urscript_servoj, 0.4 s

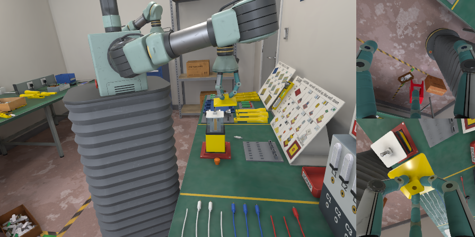R joints 107 46 -99 127 -112 104 -45, 389 -194 296, 0 -1 -100, 3 -100 1, 28, tips 0 -23 146, 15 9 146, -22 13 146. L joints 150 82 -116 116 -137 159 -92, 304 450 432, 0 0 -100, 50 -87 0, 142, tips 0 82 147, 71 -41 147, -71 -41 147. Torso joints 429. Base. Camera -35 -911 532, 28 89 -37, 94 -33 -8
servoj([1.8634, 0.8065, -1.7274, 2.2115, -1.9533, 1.8217, -0.7903]) # right
rq_move(205) # right
set_thumb([0.000, -0.023, 0.146]) # right
set_index([0.015, 0.009, 0.146]) # right
set_middle([-0.022, 0.013, 0.146]) # right
servoj([2.6211, 1.4329, -2.0185, 2.0211, -2.3831, 2.7703, -1.6064]) # left
rq_move(0) # left
set_thumb([0.000, 0.082, 0.147]) # left
set_index([0.071, -0.041, 0.147]) # left
set_middle([-0.071, -0.041, 0.147]) # left
set_torso([0.429])
set_base([0.000, 0.000, 0.0000])

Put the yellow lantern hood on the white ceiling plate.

servoj([1.7963, 0.6890, -1.6862, 2.2749, -1.9750, 1.7987, -0.5672]) # right
rq_move(231) # right
set_thumb([0.000, -0.017, 0.144]) # right
set_index([0.009, 0.005, 0.143]) # right
set_middle([-0.015, 0.008, 0.143]) # right
servoj([2.6209, 1.4322, -2.0161, 2.0236, -2.3809, 2.7706, -1.6028]) # left
set_base([0.000, 0.000, 0.0001])
